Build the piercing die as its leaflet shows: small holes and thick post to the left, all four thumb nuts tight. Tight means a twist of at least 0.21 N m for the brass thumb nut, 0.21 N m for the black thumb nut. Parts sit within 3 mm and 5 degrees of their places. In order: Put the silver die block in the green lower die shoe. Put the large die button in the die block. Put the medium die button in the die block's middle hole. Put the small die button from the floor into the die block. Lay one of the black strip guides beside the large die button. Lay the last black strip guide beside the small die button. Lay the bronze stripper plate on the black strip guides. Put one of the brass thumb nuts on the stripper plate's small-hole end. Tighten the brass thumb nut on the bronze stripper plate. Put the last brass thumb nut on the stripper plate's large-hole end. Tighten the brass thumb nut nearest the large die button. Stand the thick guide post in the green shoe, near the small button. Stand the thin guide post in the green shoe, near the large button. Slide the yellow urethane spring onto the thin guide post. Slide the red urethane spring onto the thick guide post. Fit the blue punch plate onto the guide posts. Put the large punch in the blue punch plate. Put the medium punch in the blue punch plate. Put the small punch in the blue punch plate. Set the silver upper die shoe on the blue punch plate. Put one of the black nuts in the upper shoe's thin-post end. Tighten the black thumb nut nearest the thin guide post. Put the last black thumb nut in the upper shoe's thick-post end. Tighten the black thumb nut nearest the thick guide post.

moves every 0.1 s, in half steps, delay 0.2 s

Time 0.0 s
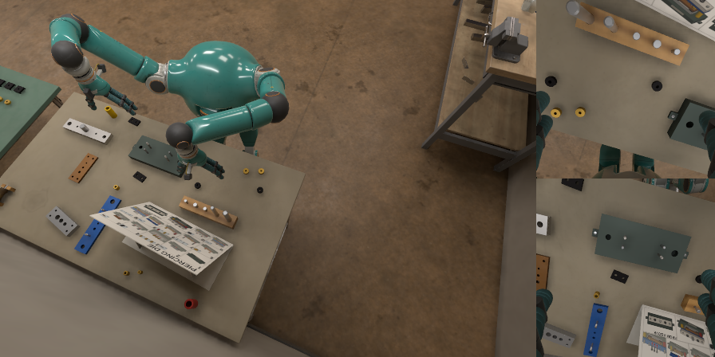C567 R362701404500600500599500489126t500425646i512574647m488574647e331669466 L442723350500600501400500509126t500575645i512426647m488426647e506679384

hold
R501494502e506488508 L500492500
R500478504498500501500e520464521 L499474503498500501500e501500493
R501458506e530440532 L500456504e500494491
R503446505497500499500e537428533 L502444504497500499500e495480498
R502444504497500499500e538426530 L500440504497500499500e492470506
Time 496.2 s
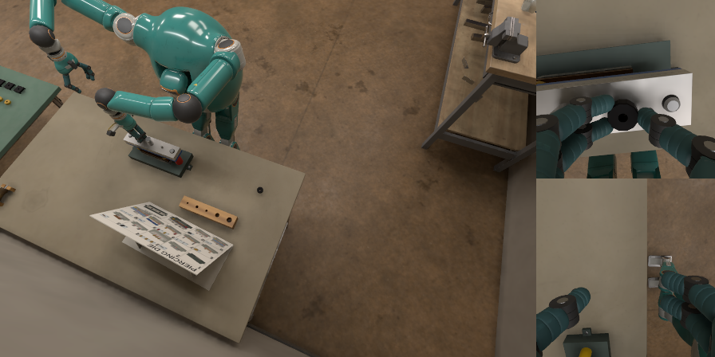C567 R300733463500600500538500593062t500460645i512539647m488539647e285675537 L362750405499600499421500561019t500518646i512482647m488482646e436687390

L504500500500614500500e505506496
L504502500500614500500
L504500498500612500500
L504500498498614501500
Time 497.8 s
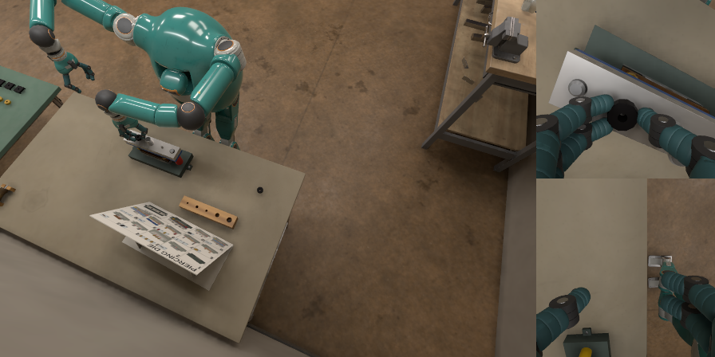C567 R300733463500600500538500593062t500460645i512539647m488539647e285675537 L363750405500600502600500503019t500518646i512482647m488482646e436694389

L498492501497450499500t500503500i500496500m500496500
L498484501500408500500t500503500i500496500m500495500e501478502
L498486501500390500500m500498500e501476502
L498494501500386500500t500502500e501486502
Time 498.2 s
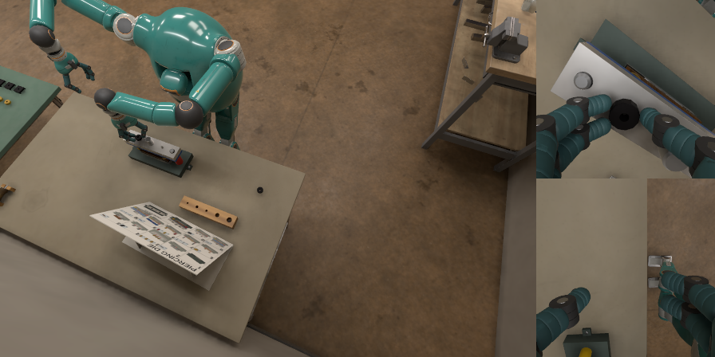C567 R300733463500600500538500593062t500460645i512539647m488539647e285675537 L363749405501600500596499529025t500521646i512479647m488479646e435693389

L500498500501384502500
L500500500501384502500
L498502501502384499500
L498500501502384499500
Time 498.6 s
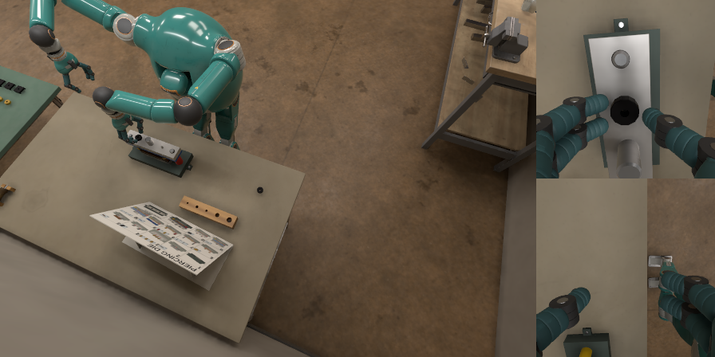C567 R300733463500600500538500593062t500460645i512539647m488539647e285675537 L363747405500600500539500592029t500524646i512477647m488477646e435689390

L498500501500384500500
L500500500500384500500i500501500e503480503
L499500498501386502500
L499500498500384500500
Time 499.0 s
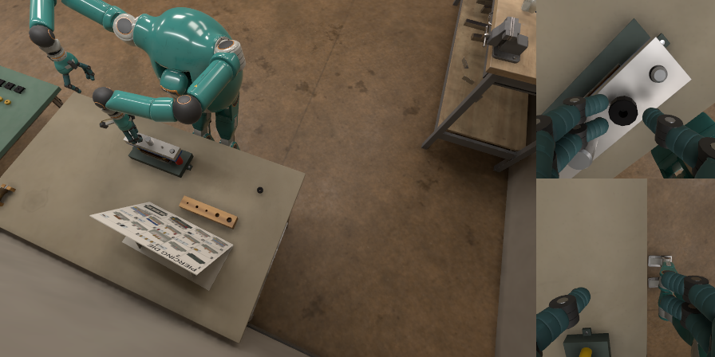C567 R300733463500600500538500593062t500460645i512539647m488539647e285675537 L362748406500600501454499589029t500524646i512477647m488477646e435687390

L500500500500384500500
L500500500500386500500
L499500498501384502500
L499500498501384502500
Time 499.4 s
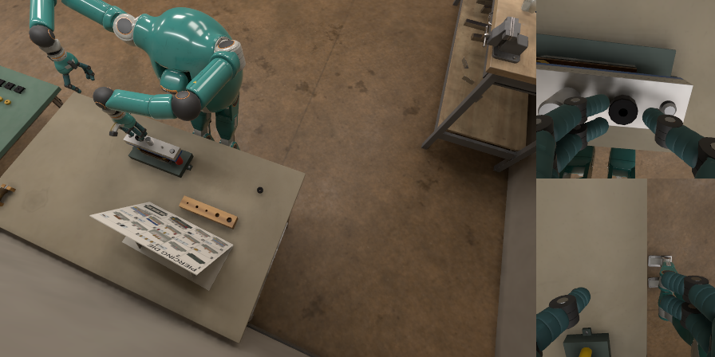C567 R300733463500600500538500593062t500460645i512539647m488539647e285675537 L362748405499600500405499532029t500524646i512478647m488477646e435683391

L502500499502384499500e499476509
L502500499502384499500
L500498500500384500500
L500502500500384500500
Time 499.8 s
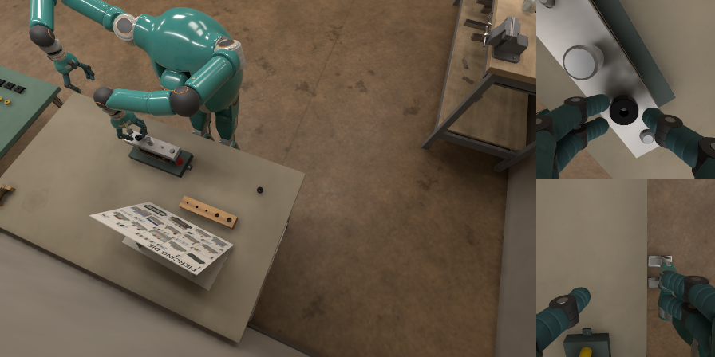C567 R300733463500600500538500593062t500460645i512539647m488539647e285675537 L362747405499600500421499439029t500524646i512478647m488477646e436680392

L500500500501384502500
L502500499501386502500
L502500499502386499500
L502502499502384499500
